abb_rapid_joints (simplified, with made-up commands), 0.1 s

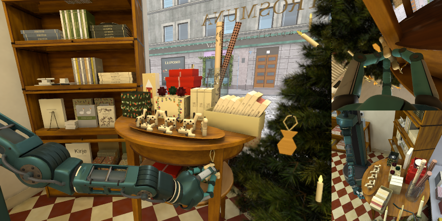R joints -26 45 41 23 -32 -66, 686 416 198, 45 89 0, -46 23 86, 15, tips 0 -12 149, 20 12 153, -10 6 149. Torso joints 366. Camera 760 -69 530, -43 87 -22, 90 44 -3
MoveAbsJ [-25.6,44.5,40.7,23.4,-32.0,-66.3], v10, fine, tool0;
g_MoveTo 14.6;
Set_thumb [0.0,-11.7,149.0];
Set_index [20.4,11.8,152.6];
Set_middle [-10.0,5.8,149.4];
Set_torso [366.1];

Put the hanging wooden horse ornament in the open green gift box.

MoveAbsJ [-24.3,45.7,38.3,26.1,-31.4,-69.6], v150, fine, tool0;
g_MoveTo 0.2;
Set_thumb [0.0,-6.2,146.2];
Set_index [2.2,1.1,143.5];
Set_middle [-0.4,0.6,143.9];
